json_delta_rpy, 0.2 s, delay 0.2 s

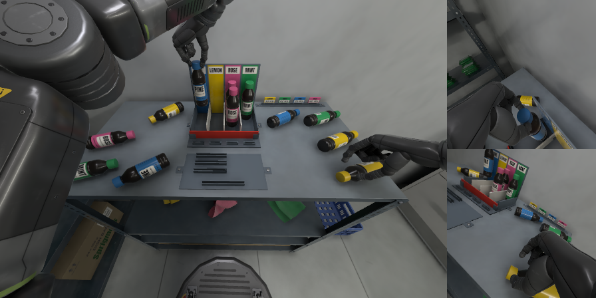R 377 -332 968, 4 28 -96, 95 28 12, 22, tips 15 21 124, 15 72 126, 6 43 74, -10 40 66, -21 39 60. L 655 102 1122, 27 -5 -96, -18 -98 0, 13, tips 15 -27 124, 15 -65 125, 7 -45 62, -10 -43 56, -22 -42 51. Base. Head 2 40. Camera 143 0 1288, 67 2 -74, 3 -100 -1

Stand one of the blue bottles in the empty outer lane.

{"right": {"position": {"x": 0.1, "y": 0.1, "z": -14.4}, "grip": 0.24}, "left": {"position": {"x": 0.9, "y": 1.2, "z": -3.9}, "rotation": {"roll": 0.6, "pitch": 0.1, "yaw": -1.2}, "grip": 0.00}}
